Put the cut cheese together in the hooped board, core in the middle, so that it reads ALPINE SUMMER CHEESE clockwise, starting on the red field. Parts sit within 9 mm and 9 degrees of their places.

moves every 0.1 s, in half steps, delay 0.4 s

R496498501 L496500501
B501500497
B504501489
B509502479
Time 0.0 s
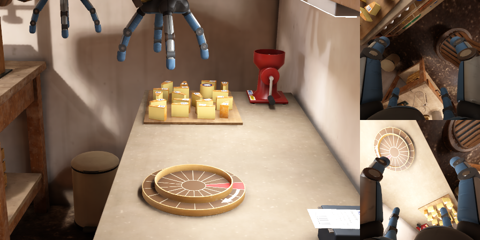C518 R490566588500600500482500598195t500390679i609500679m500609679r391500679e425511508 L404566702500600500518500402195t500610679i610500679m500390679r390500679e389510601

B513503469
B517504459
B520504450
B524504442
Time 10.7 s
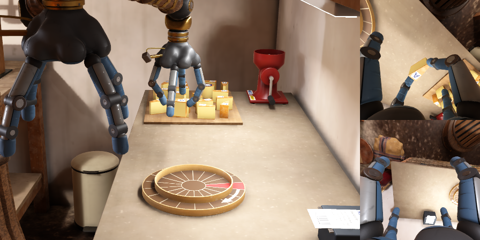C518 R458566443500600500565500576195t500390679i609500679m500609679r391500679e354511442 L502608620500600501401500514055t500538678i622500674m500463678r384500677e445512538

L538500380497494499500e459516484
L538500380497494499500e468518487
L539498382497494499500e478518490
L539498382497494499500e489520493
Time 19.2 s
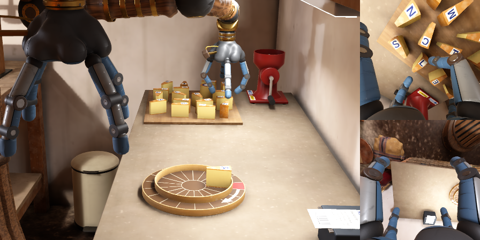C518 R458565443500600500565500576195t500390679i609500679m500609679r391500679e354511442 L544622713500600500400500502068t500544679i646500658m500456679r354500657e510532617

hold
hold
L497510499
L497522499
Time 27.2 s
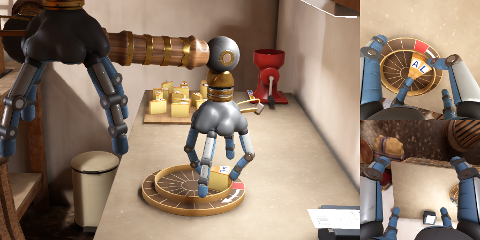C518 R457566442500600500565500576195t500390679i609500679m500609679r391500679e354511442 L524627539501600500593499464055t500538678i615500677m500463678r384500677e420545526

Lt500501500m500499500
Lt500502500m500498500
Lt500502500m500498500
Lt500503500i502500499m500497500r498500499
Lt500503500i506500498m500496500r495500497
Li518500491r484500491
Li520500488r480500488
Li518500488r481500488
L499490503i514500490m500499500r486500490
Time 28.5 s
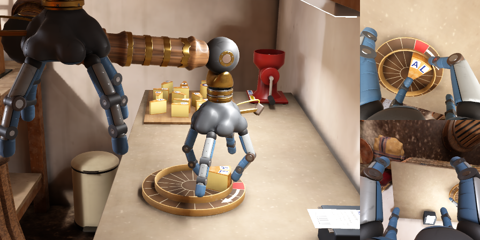C518 R457566442500600500565500576195t500390679i609500679m500609679r391500679e354511442 L524627539501600500593499464067t500543679i638500664m500457679r361500664e420545526

L500474563500508500500i502500498r499500499
L499494593501514502500
L498500614501516502500i503500497e539498508
L498500627500518500500e541494510
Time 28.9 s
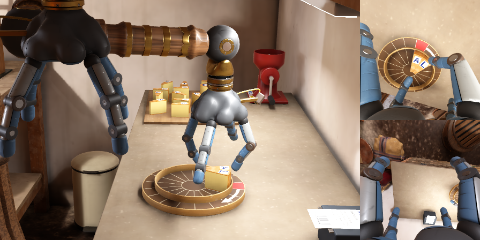C518 R457566442500600500565500576195t500390679i609500679m500609679r391500679e354511442 L524617541501600500593499463068t500544679i644500659m500456679r355500658e420539526

L496500630500518500500e551500513
L496500630501518502500e558500517
L496498630503520501500e566498522
L496500630503520501500
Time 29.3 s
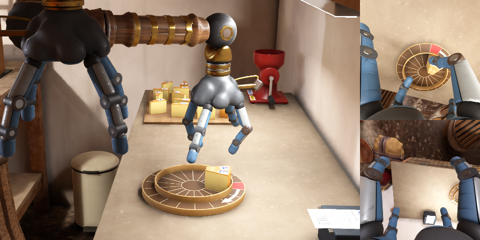C518 R458565442500600500565500576195t500390679i609500679m500609679r391500679e354511442 L524616562501600500588499453068t500544679i644500660m500456679r354500658e426537527

L498496629502518499500
L497500632502518499500
L498500629501518502500e585500541
L498500629501518502500e590498550
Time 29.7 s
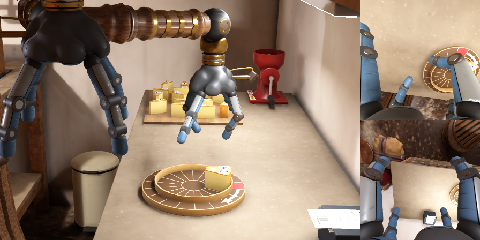C518 R457566442500600500565500576195t500390679i609500679m500609679r391500679e354511442 L523616590500600499580499440068t500544679i643500660m500456679r354500658e440537532

L496500630502518499500e588506555
L496500630502518499500e588508564
L496498628502518499500e586504570
L496498628502518499500e585506577
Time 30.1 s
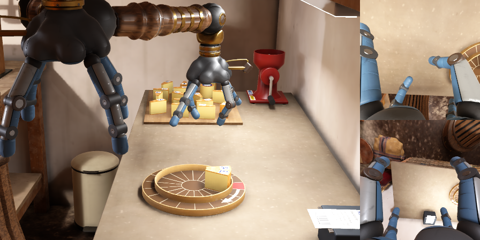C518 R457565442500600500565500576195t500390679i609500679m500609679r391500679e354511442 L522616619500600499571499429068t500544679i643500660m500456679r354500658e459536541

L496498628502518499500e583510584
L496500628500520500500e578506588
L496500628502520499500e573506594
L496498628502518499500e566508598
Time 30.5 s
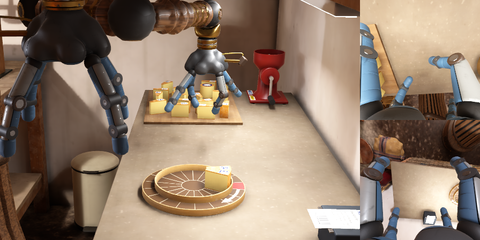C518 R458566443500600500565500576195t500390679i609500679m500609679r391500679e354511442 L522616651500600499558499419068t500544679i643500660m500456679r354500658e479536557

L498496627502518499500e560504605
L496500628502518499500e554510606
L495496626502518499500e546510607
L495504620502518499500e537508606
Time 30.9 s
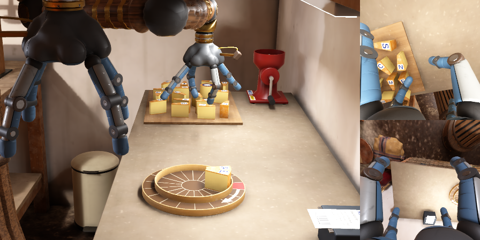C518 R458565443500600500565500576195t500390679i609500679m500609679r391500679e354510442 L522615675500600499547499412068t500544679i643500660m500456679r354500658e497537580

L495514607502516499500e528512596
L497516581502512499500e517514572
L496522546
L497518518501502497500
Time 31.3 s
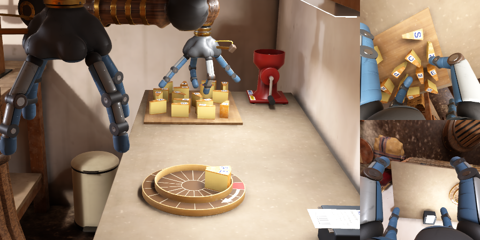C518 R458566443500600500565500576195t500390679i609500679m500609679r391500679e354511442 L521616704499600499534500406068t500544679i643500660m500456679r354500658e508538605

hold
L497500499
L497498499502500499500
hold
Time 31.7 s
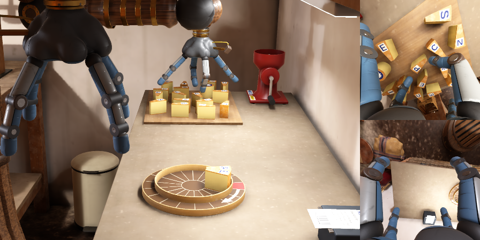C518 R458565443500600500565500576195t500390679i609500679m500609679r391500679e354512442 L521621719499600499526499404068t500544679i643500660m500456679r354500658e510541617

L497506499
L497518499
L499526498
L499526498
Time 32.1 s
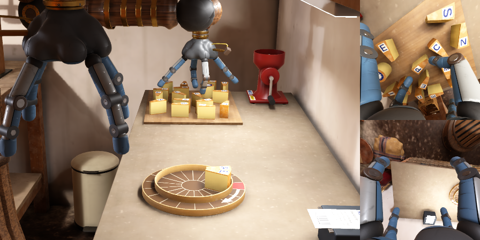C518 R458565443500600500565500576195t500390679i609500679m500609679r391500679e354512442 L521621719500600500526500403068t500544679i643500660m500456679r354500658e510541617

L497522499
L496514499
L496506501
L498502501
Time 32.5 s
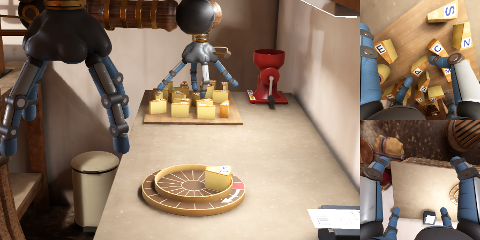C518 R458565443500600500565500576195t500390679i609500679m500609679r391500679e354512442 L521626719500600500526500403068t500544679i643500660m500456679r354500658e510545617

hold
hold
hold
hold
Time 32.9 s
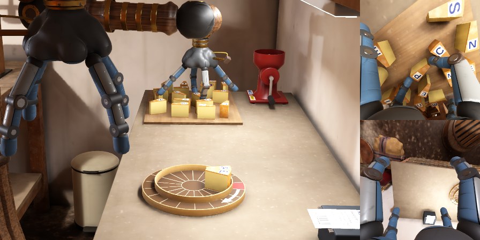C518 R458565443500600500565500576195t500390679i609500679m500609679r391500679e354511442 L521629719500600500526500403068t500544679i643500660m500456679r354500658e510546617

L497496499
L495496497
L495496497
hold
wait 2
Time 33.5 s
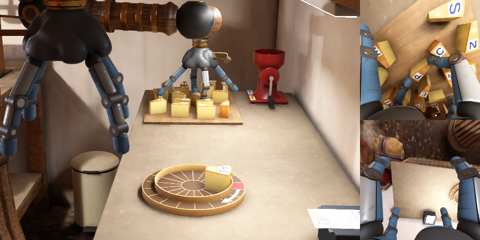C518 R458565443500600500565500576195t500390679i609500679m500609679r391500679e354512442 L521629719500600500526500403068t500544679i643500660m500456679r354500658e510546617

Lt500495500i503500498m500505500
hold
Lt500495500m500505500
Lt500495500m500505500
Lt500495500m500505500
Lt500499499m500503499
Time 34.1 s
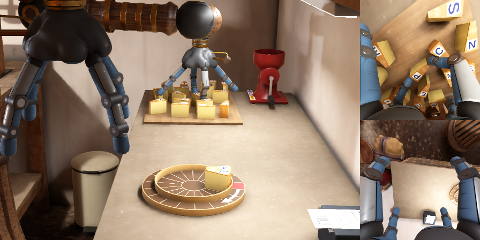C518 R458565443500600500565500576195t500390679i609500679m500609679r391500679e354512442 L521629719500600500526500403062t500540679i645500659m500459679r354500658e510546616

Lt500496498i496500504m500508497r504500504
Lt500493497i492500506m500512495r508500506
L497488499t500492497i492500506r508500506
L497472499t500491497i492500506m500512496r508500506e500482494
Re507502502 L496450501i492500506r508500506e498468494
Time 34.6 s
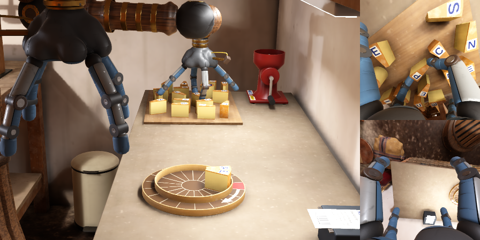C518 R458565443500600500565500576195t500390679i609500679m500609679r391500679e354512442 L521629719500600500526500403057t500538679i645500658m500462679r355500658e510546616

L496426501i492500505r508500505e498462494
L496418495500502500500i492500505m500512495r508500505e496458487
L496430482500506500500i492500505r508500505
L496454457500516500500i492500505r508500505
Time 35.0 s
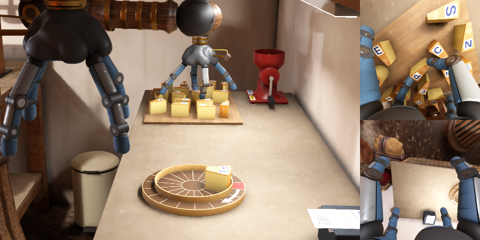C518 R458565443500600500565500576195t500390679i609500679m500609679r391500679e354511442 L521623719500600500526500403055t500537679i635500666m500462679r365500666e510542616

L500478422500530500500i491500505r509500505
L499494395500542500500i492500504e469494401
L498498379501548502500r505500502e459492387
L496498373499552503500i496500502r504500502e450498380
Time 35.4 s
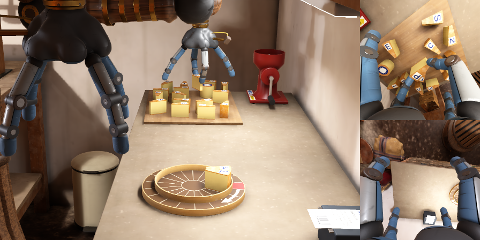C518 R458565443500600500565500576195t500390679i609500679m500609679r391500679e354511442 L521609714501600500520500402055t500537679i625500673m500463679r375500673e509534611

L496498373498552501500e443500384
L497500375498552501500e433494385
L499498374501552502500e424492392
L498498372499550503500
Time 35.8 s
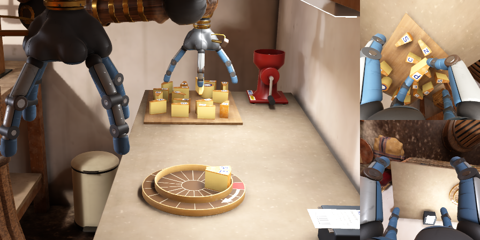C518 R458565443500600500565500576195t500390679i609500679m500609679r391500679e354511442 L521608688500600501484501401055t500537679i617500676m500463679r383500676e500533587

L498498372498550501500
L498498372498552501500
L498498372498552501500e408496419
L500498374498552501500e410492431
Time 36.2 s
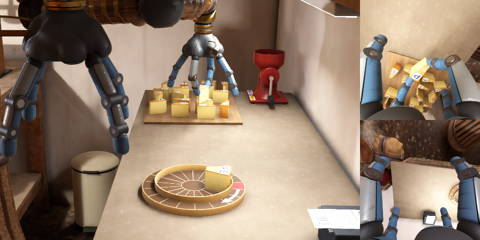C518 R458566443500600500565500576195t500390679i609500679m500609679r391500679e354512442 L521608656500600501443501418055t500537679i616500677m500463679r384500677e484532563

L500500374498550501500e407496436
L499500374500550500500e405500443
L499498374500552500500e411500454
L499498376498552501500e418498462
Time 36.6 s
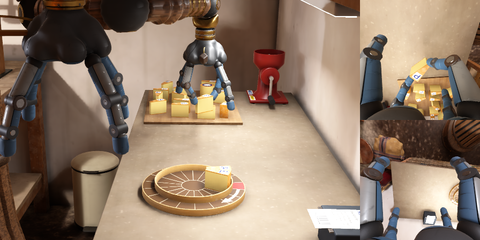C518 R458565443500600500565500576195t500390679i609500679m500609679r391500679e354511442 L521608631501600501418501443055t500537679i616500677m500463679r384500677e463531544

L499500376498552501500e422500467
L499500376498550501500e428502473
L501500375498550501500e436502479
L501500375498552501500e442500483
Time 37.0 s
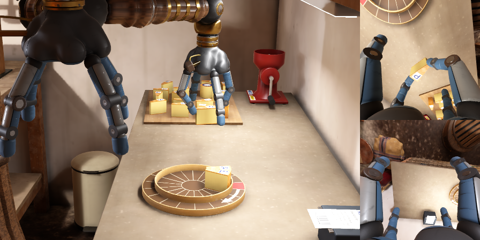C518 R457566442500600500565500576195t500390679i609500679m500609679r391500679e354511442 L521608602501600501402501480055t500537679i616500677m500463679r384500677e442530533

L499498376498552501500e449502487
L499498376498550501500e459504490
L501498375497550499500e466504492
L501500382497550499500e477506495
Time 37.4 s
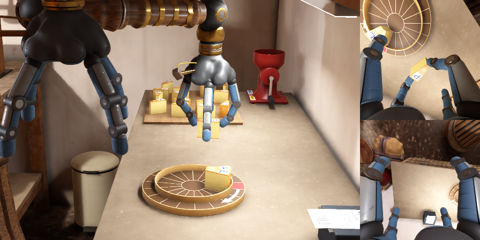C518 R457566442500600500565500576195t500390679i609500679m500609679r391500679e354511442 L521609574500600501402500520055t500537679i616500677m500463679r384500677e427530528

L499504395498544501500e484506497
L500512422498532501500e497508499
L502520455497520499500
L501518483
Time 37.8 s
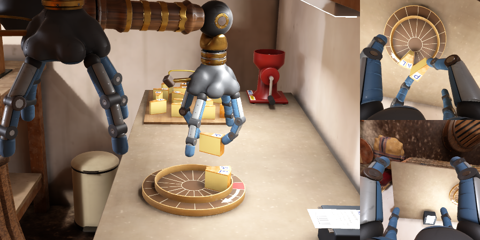C518 R457566442500600500565500576195t500390679i609500679m500609679r391500679e354511442 L521609546501600501417500556055t500537679i616500677m500463679r384500677e418531526

L499508498497502499500
hold
hold
hold
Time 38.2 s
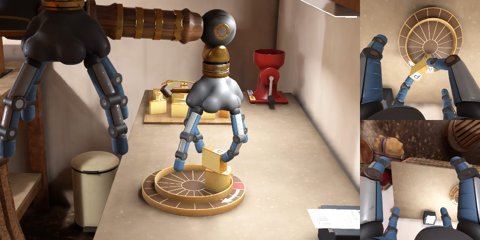C518 R458566442500600500565500576195t500390679i609500679m500609679r391500679e354511442 L521612533501600501428500570055t500537679i616500677m500463679r384500677e416533526

hold
hold
L502500506
hold
hold
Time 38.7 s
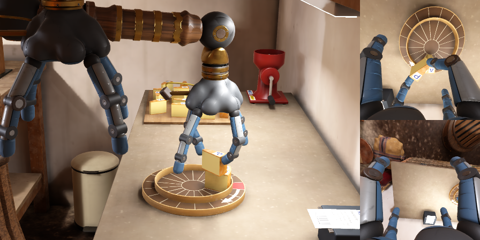C518 R457566442500600500565500576195t500390679i609500679m500609679r391500679e354511442 L520613533501600500428501570055t500537679i616500677m500463679r384500677e416533525

hold
L499512504
L499524504
L499532504
L499532504
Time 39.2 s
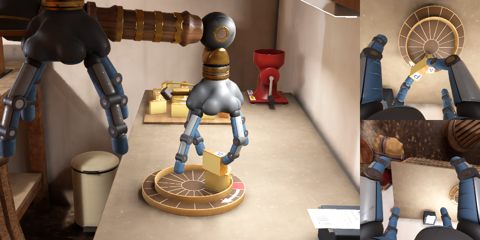C518 R457566442500600500565500576195t500390679i609500679m500609679r391500679e354511442 L521613534501600500428501570055t500537679i616500677m500463679r384500677e416533525

L501530504e511514501
L501528504498500501500
L500526506
L502522506
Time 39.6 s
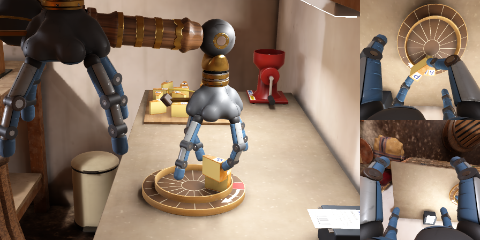C518 R457566442500600500565500576195t500390679i609500679m500609679r391500679e354511442 L521619534501600500428500570055t500537679i616500677m500463679r384500677e416537525

L501516504
L499510503
hold
hold
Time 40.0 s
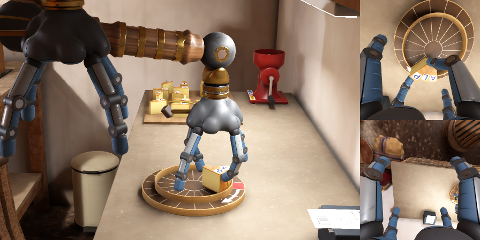C518 R457566442500600500565500576195t500390679i609500679m500609679r391500679e354511442 L521625534500600500428500570055t500537679i616500677m500463679r384500677e418540525

L501500504t500494498m499509497
Lt500498499m500503499
Lt500501500m500499500
Lt500501500m500499500
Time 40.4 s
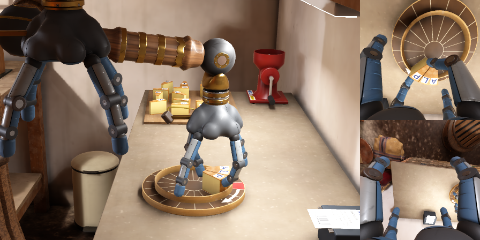C518 R457566442500600500565500576195t500390679i609500679m500609679r391500679e354511442 L521627534501600500428501570055t500537679i616500677m500463679r384500677e418541525

Lt500502500m500498500
Lt500502500m500498500
Lt500505500i506500497m500495500r494500497
Lt500504500i517500491m500496500r483500491
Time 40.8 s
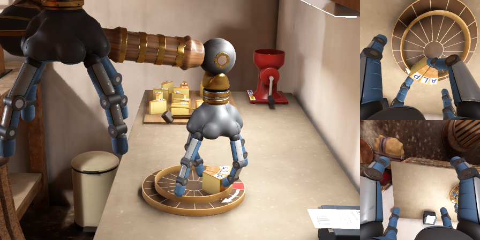C518 R457566442500600500565500576195t500390679i609500679m500609679r391500679e354511442 L521627534501600500428501570058t500539679i616500677m500461679r384500677e418541525

L499498503i520500488r483500490
Li519500487r484500489
L499496503i514500489r487500490
L499482503i510500492r488500491
L499464504r492500494
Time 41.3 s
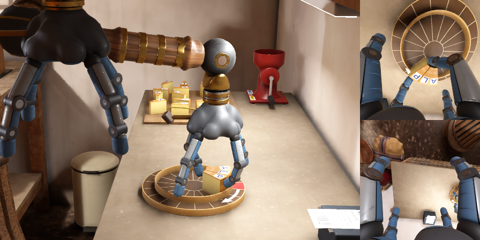C518 R457566442500600500565500576195t500390679i609500679m500609679r391500679e354511442 L521627534501600500428501570068t500544679i626500672m500457679r373500672e418541525

L500444506500498500500r496500497e505472503
L500434513500496500500i502500499r499500499e508464504
L496454539500490500500
L494482571501482502500
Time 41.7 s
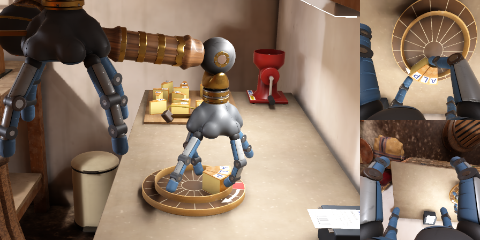C518 R457566442500600500565500576195t500390679i609500679m500609679r391500679e354511442 L521625534501600500428501570068t500544679i644500659m500456679r356500660e417539525

L494498603499474503500r498500498
L495500624499468503500e536496507
L493500633500466500500e539494508
L491500632500466500500r497500497e546498510
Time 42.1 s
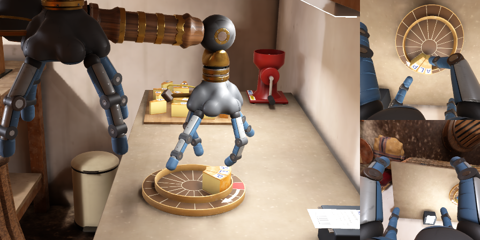C518 R457566442500600500565500576195t500390679i609500679m500609679r391500679e354511442 L521614540501600500424501565068t500544679i646500657m500456679r356500659e418533526

L489500632501464502500e555500513
L491500633501464502500e565500519
L493500633501466502500
L493500633501466502500
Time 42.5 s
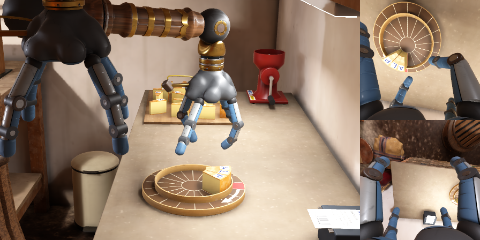C518 R458566443500600500565500576195t500390679i609500679m500609679r391500679e354511442 L519614567501600498411501545068t500544679i646500657m500456679r356500660e425531527

L491500633500466500500e582504532
L491500632500466500500e590502542
L491500632500464500500e592502548
L491500632500464500500
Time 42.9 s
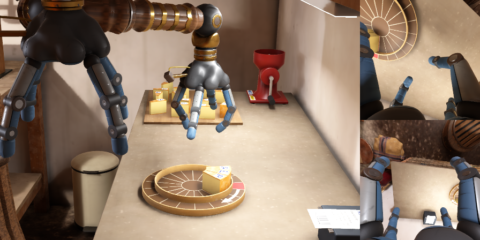C518 R457566442500600500565500576195t500390679i609500679m500609679r391500679e354511442 L517614596500600498402500520068t500544679i646500657m500456679r356500660e441531532

L491500632500466500500
L491500632500466500500e595506572
L491500632500466500500e595504583
L489500632500466500500e590506588
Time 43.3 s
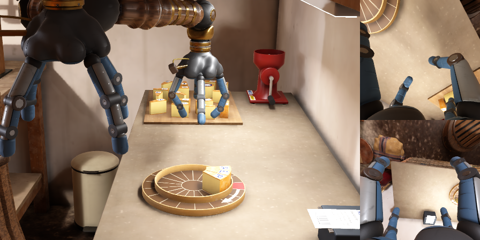C518 R457566442500600500565500576195t500390679i609500679m500609679r391500679e354511442 L515614625501600496400500492068t500544679i646500657m500456679r356500660e461530543

L489500632500464500500e584506595
L491500632500464500500e579512600
L490498630500466500500e571508607
L490498630502466499500e562506610
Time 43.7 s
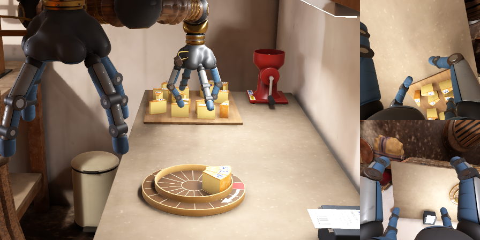C518 R458565443500600500565500576195t500390679i609500679m500609679r391500679e354511442 L514614654502600495406500467068t500544679i646500657m500456679r356500660e483531562

L488500630502466499500
L490498630501466497500
L489498628501466497500e538510616
L489498628501466497500e529504621
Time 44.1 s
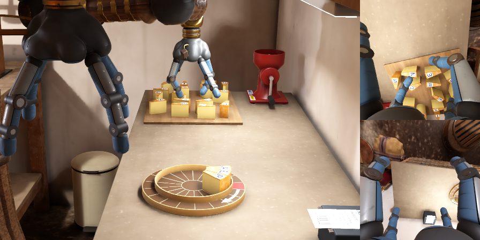C518 R458566443500600500565500576195t500390679i609500679m500609679r391500679e354511442 L512615683502600495418499442068t500544679i646500657m500456679r356500660e500531588

L488498628501464497500e522506617
L488498628501464497500e514512620
L489496628501466497500e507508616
L491498627501466497500e499506612
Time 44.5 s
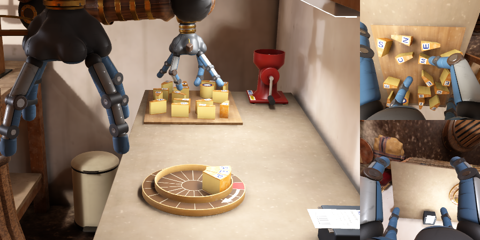C518 R458565443500600500565500576195t500390679i609500679m500609679r391500679e354511442 L510614712504600495436499423068t500544679i646500657m500456679r356500660e510533616

L491498621501468497500e493508606
L490500611503470497500e488514599
L493512580503478497500e489514569
L497526547503488497500
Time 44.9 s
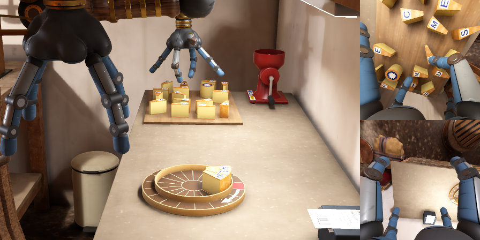C518 R458565443500600500565500576195t500390679i609500679m500609679r391500679e354511442 L508615741505600496460498409068t500544679i646500657m500456679r356500660e511534645

L500530519503494497500
L499526504
L499516498
hold
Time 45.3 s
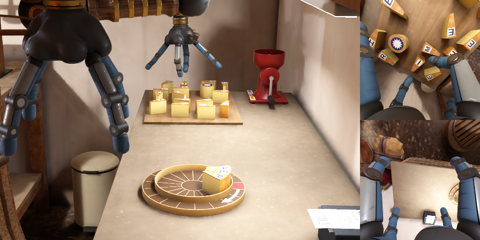C518 R458565443500600500565500576195t500390679i609500679m500609679r391500679e354512442 L506617762507600497479499402068t500544679i646500657m500456679r356500660e509537662

hold
hold
hold
hold
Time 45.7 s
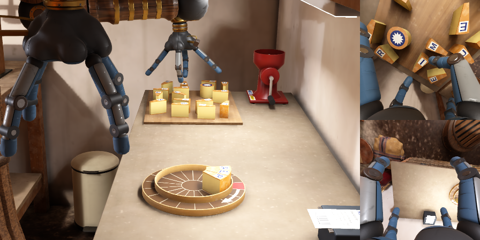C518 R458566443500600500565500576195t500390679i609500679m500609679r391500679e354512442 L507622764508600498480500402068t500544679i646500657m500456679r356500660e509540663

L497498497
L496496495
hold
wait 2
L498512501
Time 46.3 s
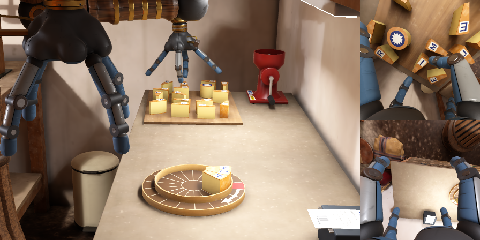C518 R458565443500600500565500576195t500390679i609500679m500609679r391500679e354512442 L507622763508600499480500402068t500544679i646500657m500456679r356500660e509540662

L498524501e501510502
L498526501
L498522501
L497518499
